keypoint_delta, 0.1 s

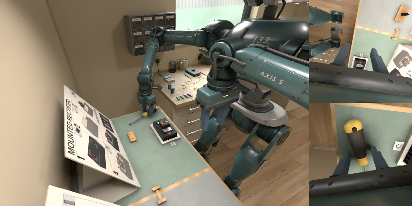R -63 508 705, 1 100 0, 66 -1 -75, 50. L 160 305 354, -1 100 -1, -92 -1 -40, 51. Base. Camera 528, -3 54 84, 100 5 0

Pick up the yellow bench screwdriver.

R500504500500500500500500500 L500500500 B500500500
